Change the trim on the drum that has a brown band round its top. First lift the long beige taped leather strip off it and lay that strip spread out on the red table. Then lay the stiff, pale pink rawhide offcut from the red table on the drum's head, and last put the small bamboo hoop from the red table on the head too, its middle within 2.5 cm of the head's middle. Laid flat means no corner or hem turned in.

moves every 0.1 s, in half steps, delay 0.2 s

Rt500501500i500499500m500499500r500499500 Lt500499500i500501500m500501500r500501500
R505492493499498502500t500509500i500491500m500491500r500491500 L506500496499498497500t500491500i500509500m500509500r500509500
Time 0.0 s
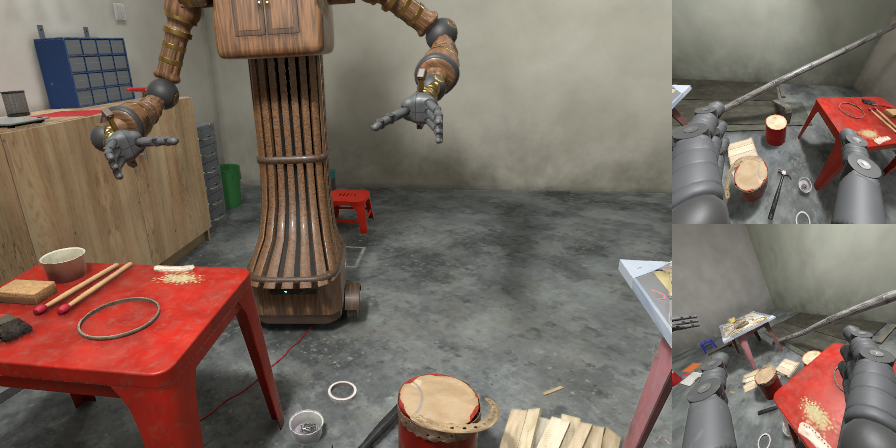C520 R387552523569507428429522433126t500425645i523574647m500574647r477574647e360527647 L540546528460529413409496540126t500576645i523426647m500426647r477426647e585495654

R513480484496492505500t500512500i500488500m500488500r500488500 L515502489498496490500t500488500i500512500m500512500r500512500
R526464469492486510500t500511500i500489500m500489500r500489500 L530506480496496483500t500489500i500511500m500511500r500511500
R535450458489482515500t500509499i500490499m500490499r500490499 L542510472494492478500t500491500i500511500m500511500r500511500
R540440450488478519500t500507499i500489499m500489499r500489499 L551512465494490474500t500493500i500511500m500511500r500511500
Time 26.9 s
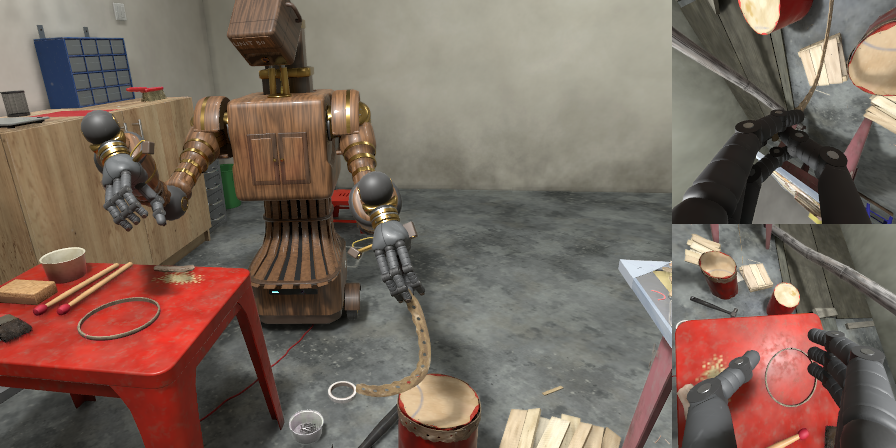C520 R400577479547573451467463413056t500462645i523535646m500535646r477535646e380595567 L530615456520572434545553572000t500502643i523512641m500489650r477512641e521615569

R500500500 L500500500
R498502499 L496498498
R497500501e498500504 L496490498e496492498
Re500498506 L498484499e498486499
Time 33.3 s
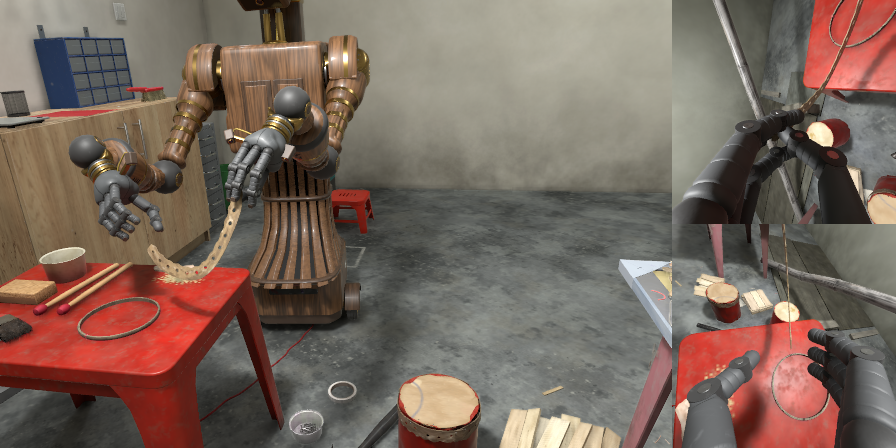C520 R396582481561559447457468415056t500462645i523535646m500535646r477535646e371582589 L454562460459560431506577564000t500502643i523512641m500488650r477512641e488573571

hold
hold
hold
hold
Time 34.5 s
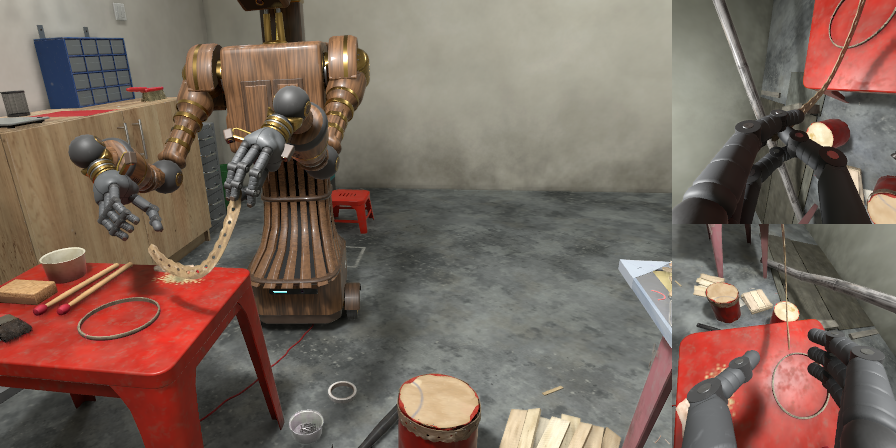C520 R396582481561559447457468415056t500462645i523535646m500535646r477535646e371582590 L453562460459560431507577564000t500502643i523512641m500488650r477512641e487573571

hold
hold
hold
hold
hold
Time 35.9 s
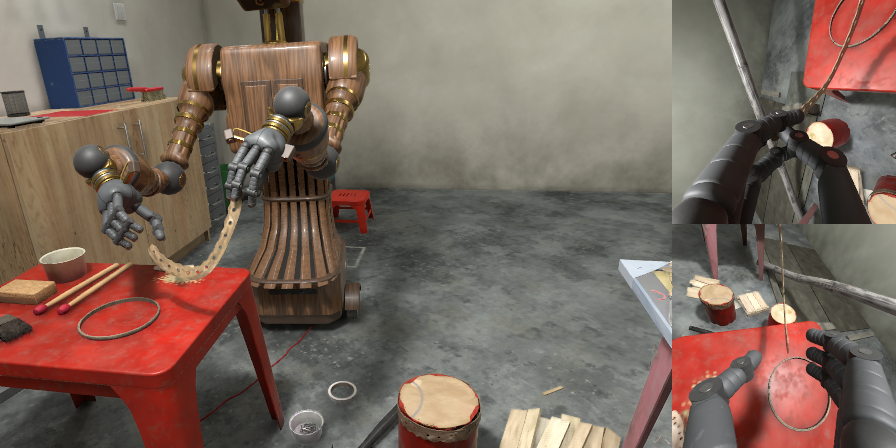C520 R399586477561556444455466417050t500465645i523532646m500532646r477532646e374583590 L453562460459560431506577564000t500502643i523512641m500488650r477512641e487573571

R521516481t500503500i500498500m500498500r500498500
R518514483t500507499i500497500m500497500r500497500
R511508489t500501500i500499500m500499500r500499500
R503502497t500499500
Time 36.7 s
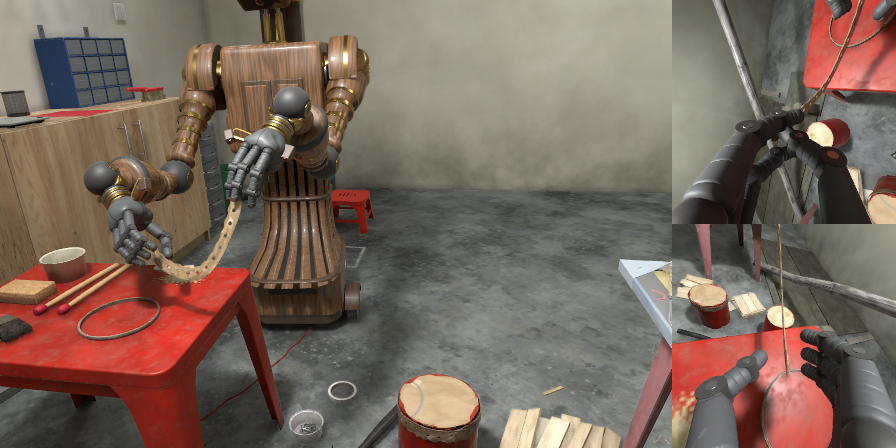C520 R405593470561554442455464418038t500471645i523527646m500527646r477527646e380582587 L453562460459560431506577564000t500502643i523512641m500488650r477512641e487573571

Rt500504500i500495500m500495500r500495500
Rt500504500i500496500m500496500r500496500
Rt500504500i500496500m500496500r500496500
R497500501t500504500i500496500m500496500r500496500
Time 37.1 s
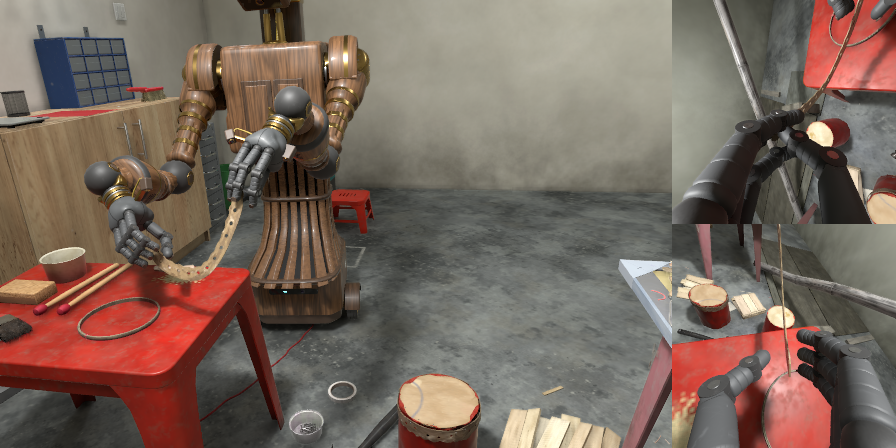C520 R405593471561554442455464418030t500475645i523522646m500522646r477522646e380582587 L454562460459560431506577564000t500502643i523512641m500488650r477512641e488573571

Rt500504500i500496500m500496500r500496500
Rt500504500i500496500m500496500r500496500
Rt500504500i500496500m500496500r500496500
Rt500504500i500496500m500496500r500496500
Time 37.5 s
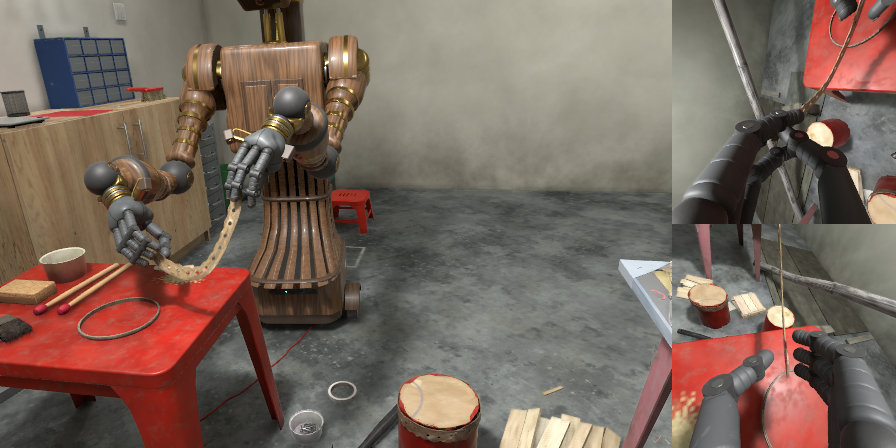C520 R405593471561554442455464418021t500480645i523518646m500518646r477518646e380582587 L453562459459560431506577564000t500502643i523512641m500488650r477512641e487573571

Rt500504500i500495500m500495500r500495500
Rt500504500i500495500m500495500r500495500 L504498502
Rt500504500i500495500m500495500r500495500
Rt500504500i500495500m500495500r500495500
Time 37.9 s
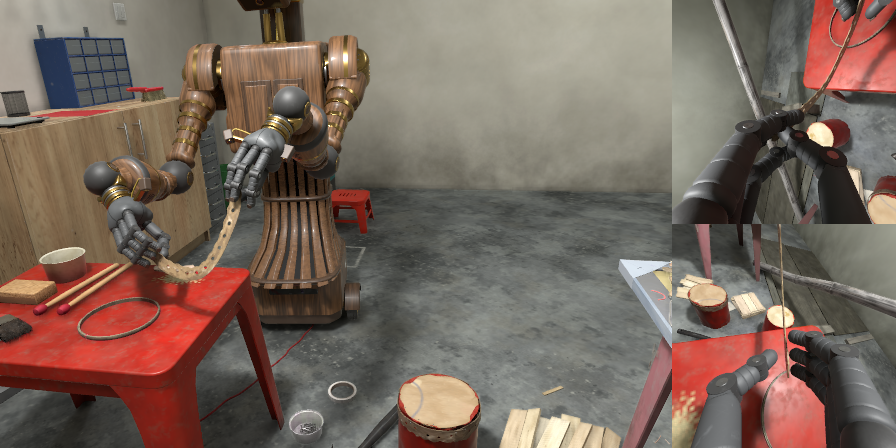C520 R405593471561554442455464418012t500484645i523513646m500513646r477513646e380582587 L453562459459560431507577564000t500502643i523512641m500488650r477512641e487573571

Rt500504500i500495500m500495500r500495500
R500500500t500504500i500495500m500495500r500495500
Rt500504500i500495500m500495500r500495500
Rt500505500i500495500m500494500r500495500
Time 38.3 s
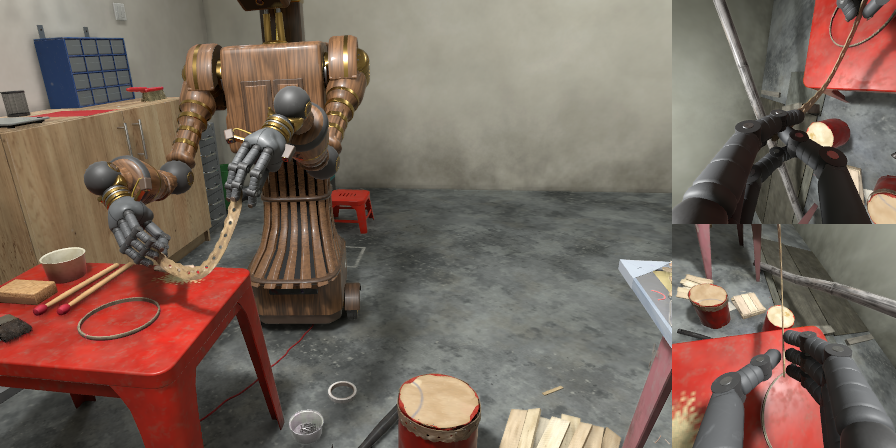C520 R405593471561554442455464418002t500488645i523508647m500508647r477508647e380582587 L454562459459560431506577564000t500502643i523512641m500488650r477512641e488573571

R500498500i500495500m500493499r500495500
Rt500507499
Rt500511495i500495498m500492496r500495498
R503500499t500521489i500491495m500486493r500491495
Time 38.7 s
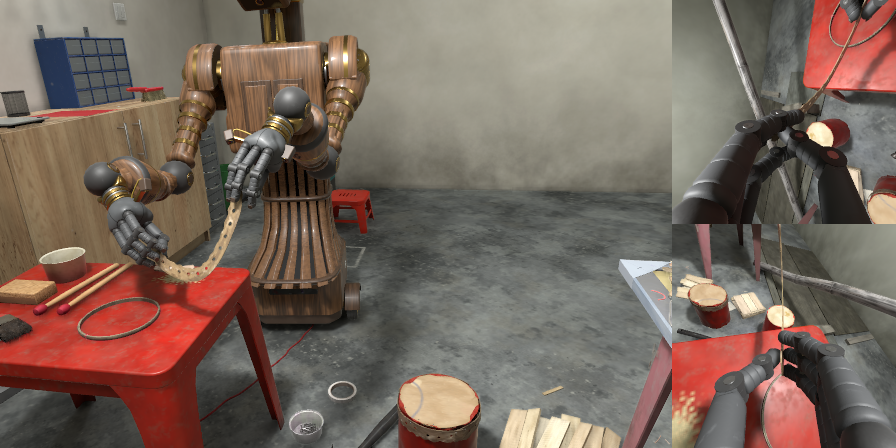C520 R405593471561554442455464418000t500489646i523502647m500506648r477502647e380582587 L453562460459560431507577564000t500502643i523512641m500488650r477512641e487573571

Rt500528483i500487493m500481491r500487493 L503500499
Rt500527484i500490495r500490495 L502498501
R500498500
Ri500499499r500499499
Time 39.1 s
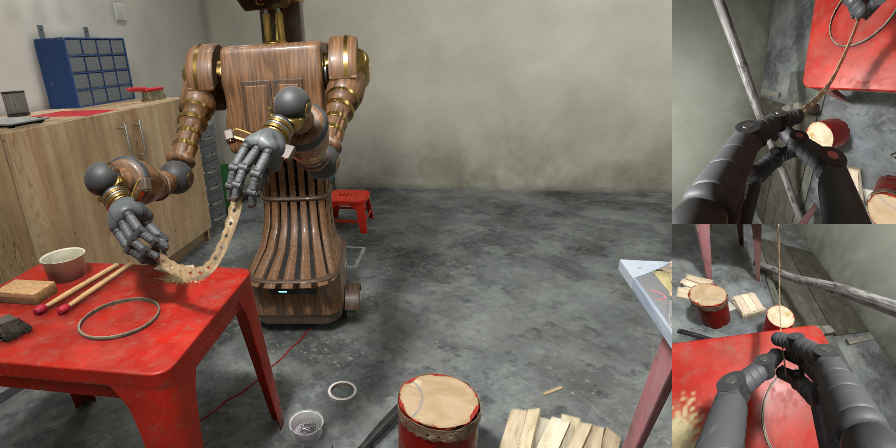C520 R405593471561554442455464418000t500491645i523494643m500507648r477494643e380582587 L454562459459560431506577564000t500502643i523512641m500488650r477512641e488573571

hold
L497498501
hold
hold
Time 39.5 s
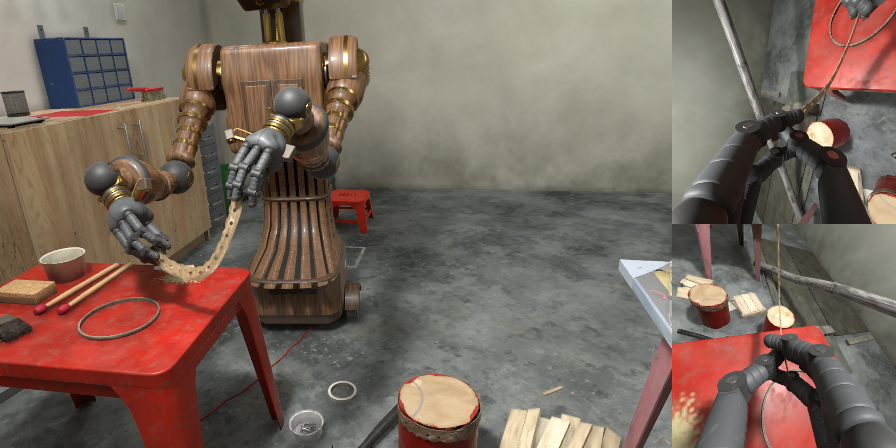C520 R405593470561554442455464418000t500492645i523489640m500508648r477489640e380582587 L454562459459560431506577564000t500502643i523512641m500488650r477512641e488573571

R496488500495502507500 L504500502497500507500
R492476499492502514500 L507502503493502517500
R492462499489502521500 L514502504488504523500
R494454500487504527500 L516500504487504527500
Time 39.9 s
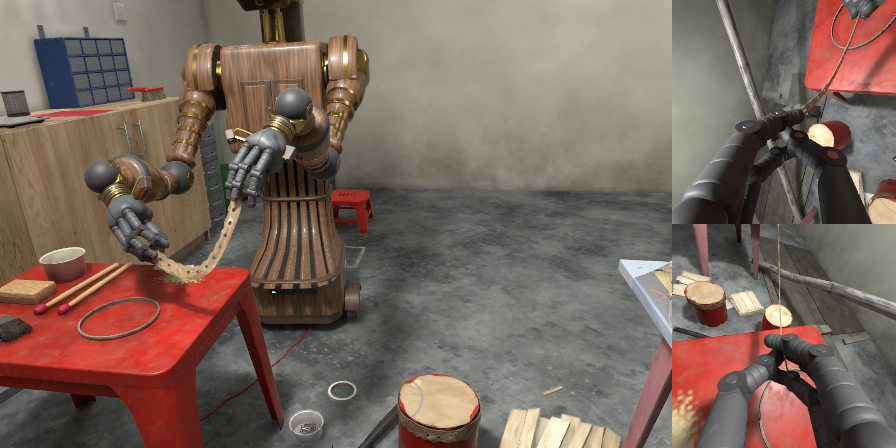C520 R404591470559555441456461420000t500492645i523489640m500508648r477489640e380582587 L454562459457558431504578563000t500502643i523512641m500488650r477512641e488574572

R493452501486504529500 L514504504486504529500
R491454501488504530500 L508506501485504531500
R491452501487504531500 L506506500485504531500
R493452501486504529500 L506504502486504529500m500525489
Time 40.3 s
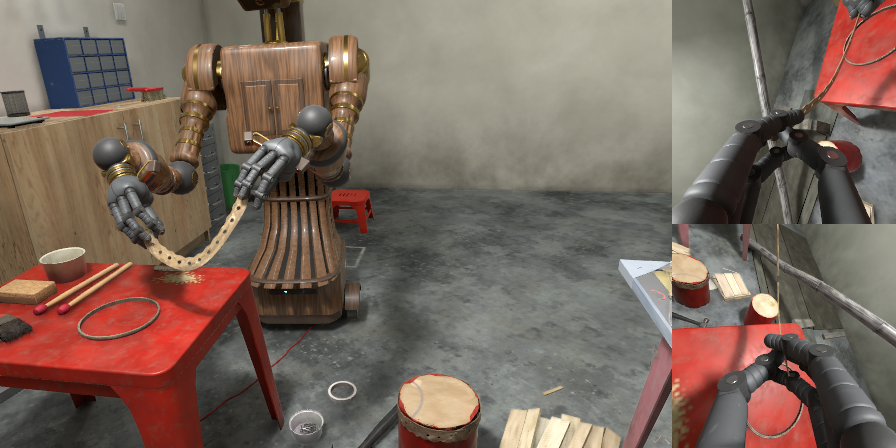C520 R403582470546560434463445425000t500492645i523489640m500508648r477489640e383583586 L457563460445541427489583555000t500502643i523512641m500488650r477512641e496581576

R495460502488504523500 L508506501488502523500t500492494i500491503m500516492r500491503
R499470502492504518500 L506504500492502518500t500512501i500474506m500498496r500474506
R501482503495502511500 L502502501495502511500t500526502i500469505m500491496r500469505
R499488502 L503498503t500526503i500469503m500482497r500469503
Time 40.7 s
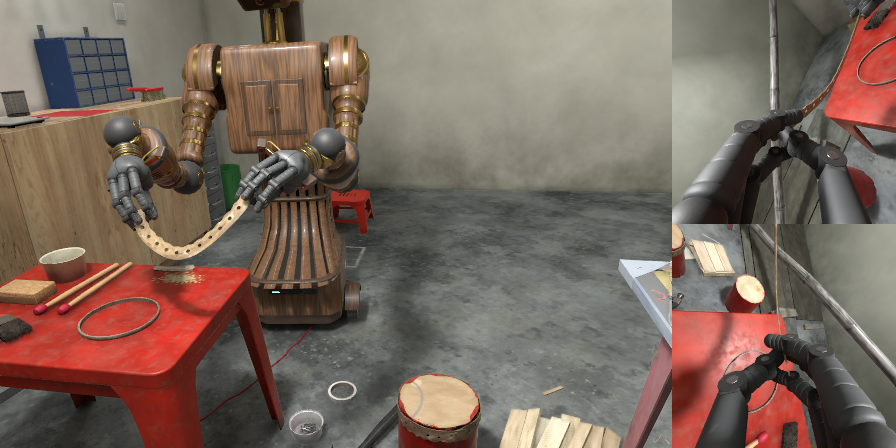C520 R401573470531561427473432431000t500492645i523489640m500508648r477489640e388582585 L458564460437522425474584548000t500502643i523508642m500488650r477508642e501586581

R487486499 L516496509t500523502m500483499
R473474502 L533492514t500512501i500488501m500490500r500488501
R453474519496500505500 L544488520t500505500
R436488540493502512500t500523486 L545488523503500499500
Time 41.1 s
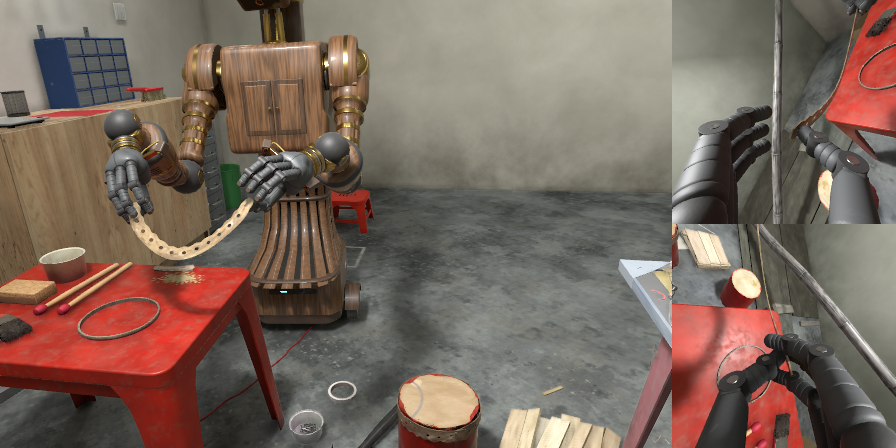C520 R398570470529561426475431432000t500494645i523489640m500509649r477489640e388582585 L460563461436519426471584547036t500527645i523476646m500473647r477476646e504588582

R427514556492502518500 L536490517507498494500i500499500r500499500
R429534566491502522500 L528492510512496492500
R435540568489504521500 L519494506515496491500
R442536561490504520500 L514494504515496491500
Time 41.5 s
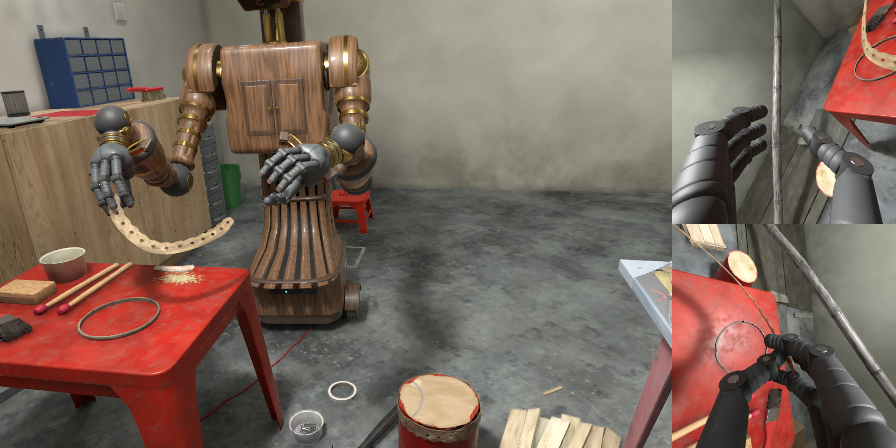C520 R385569480522560423482425436000t500494644i523489640m500509649r477489640e378585591 L469561465438524426473583549040t500530645i523473647m500472647r477473647e511589584

R458526543494502515500 L513496501515494491500
R473518528496500509500 L513498501515494491500
R488508514498500506500 L511496500515496491500
R496502505 L511496500515496491500
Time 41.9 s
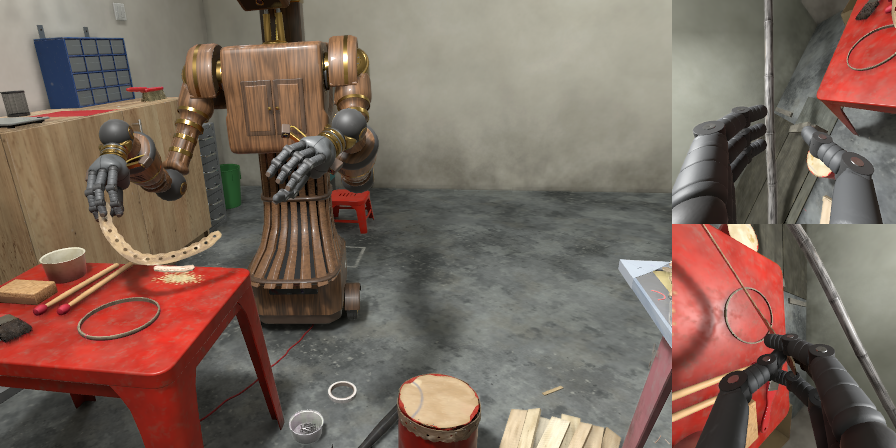C520 R374576491513557419491419441000t500494644i523489640m500510649r477489640e367593607 L472561466442536427476578557040t500530645i523472647m500472647r477472647e512587581

L509496499515494491500
L509498499515494491500
L509498499515496491500
L509498499515496491500
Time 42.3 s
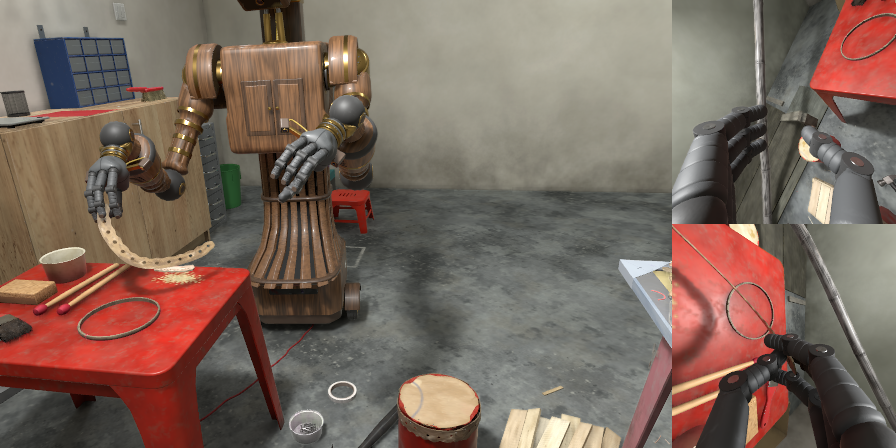C520 R372577492512557419493419442000t500494644i523489640m500510649r477489640e365593610 L475561466448548429479573565040t500530645i523472647m500472647r477472647e511584577

L509498499516494492500
R499498502 L509496499516494492500
L507496499515496491500
L509498499515496491500
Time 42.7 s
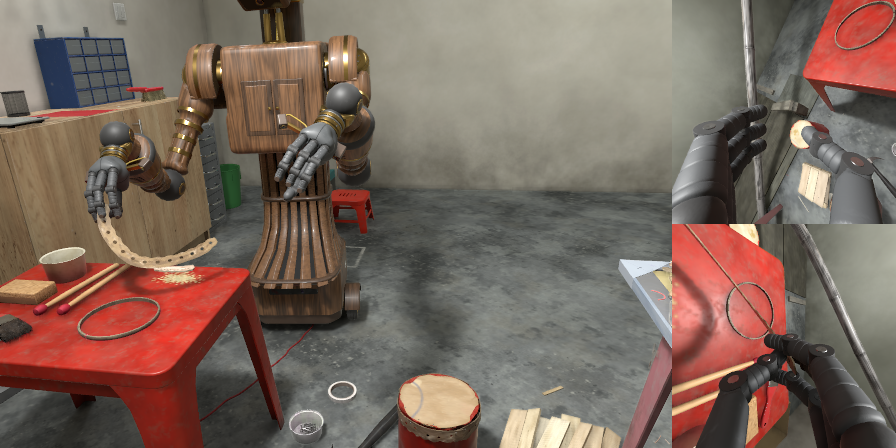C520 R372577492512557419492419442000t500494644i523489640m500510649r477489640e365593610 L477561466454559434481566572040t500530645i523472647m500472647r477472647e509579572

R500500500 L509498499515494491500
L510498498515494491500
L508496497515496491500
L507498499515496491500
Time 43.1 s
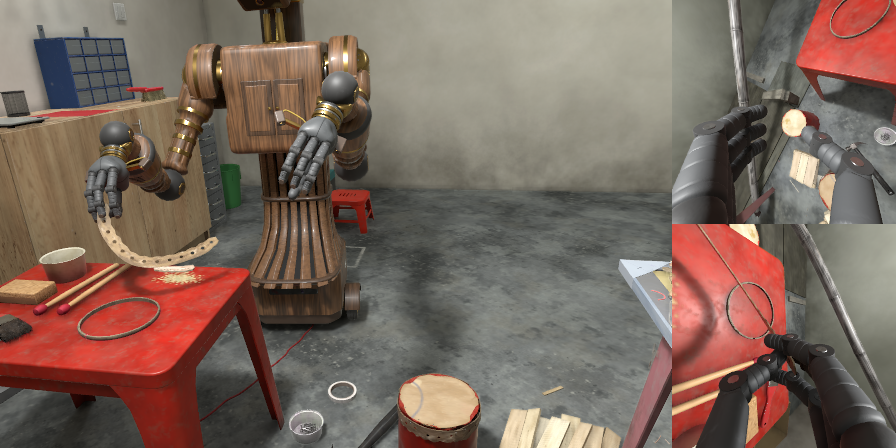C520 R372577492512557419492419442000t500494644i523489640m500510649r477489640e365593610 L479561465461569439482559579040t500530645i523472647m500472647r477472647e508575568

L509498499515496491500
L509496499514496493500
L508498501512496492500
L506498500509496493500
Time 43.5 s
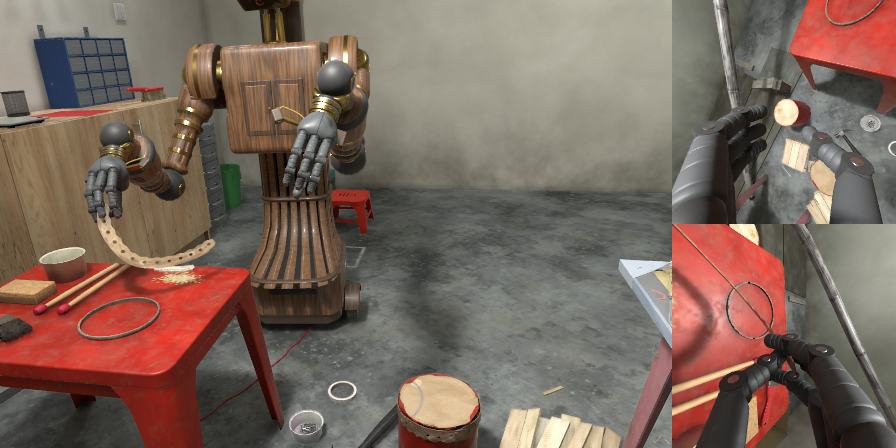C520 R372577492512557419492419442000t500494644i523489640m500510649r477489640e365593610 L481560465467578446483551584040t500530645i523472647m500472647r477472647e506569564

hold
hold
hold
hold
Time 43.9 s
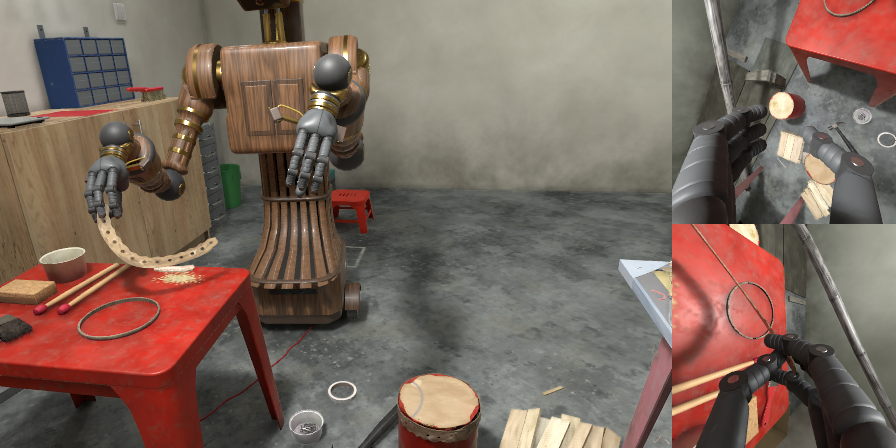C520 R372577492512557419492419442000t500494644i523489640m500510649r477489640e365593610 L482560465471582450483547587040t500530645i523472647m500472647r477472647e505565562

hold
hold
hold
hold
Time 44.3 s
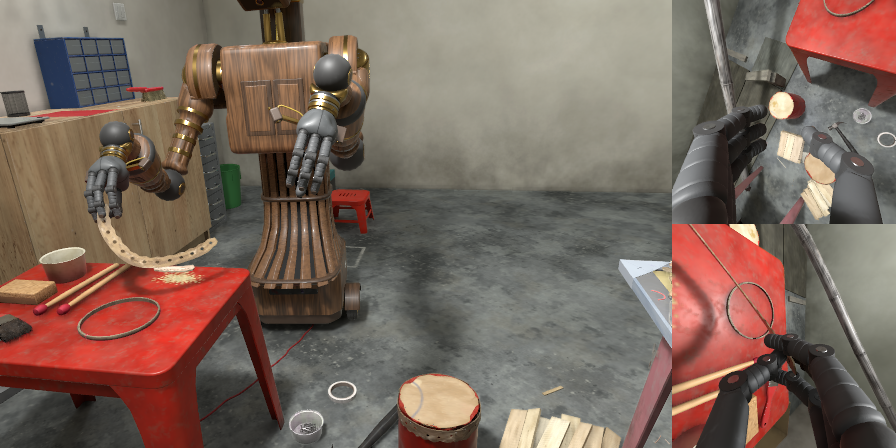C520 R372577492512557419492419442000t500494644i523489640m500510649r477489640e365593610 L482560465471582450483547586040t500530645i523472647m500472647r477472647e505565562

hold
hold
hold
hold
